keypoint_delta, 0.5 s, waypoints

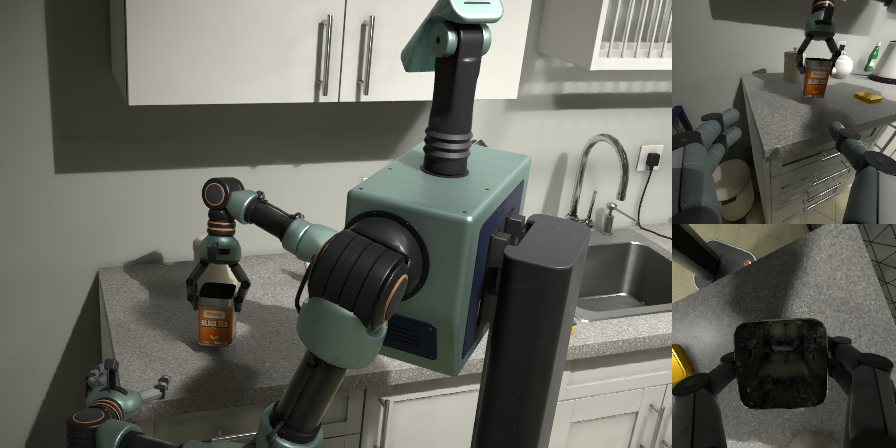R -195 839 1562, -1 96 -28, -100 1 5, 67, tips 0 -44 145, 12 40 146, -12 40 147. L -310 850 1279, 5 18 98, 100 0 -6, 98, tips 0 58 146, 12 -57 147, -12 -57 146. Camera 950, 3 38 93, 100 -7 0

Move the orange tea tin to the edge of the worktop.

R429497394484501500513500499t500536491i500471494m500470494 L500500500504500499495500499t500500500i500500500m500500500
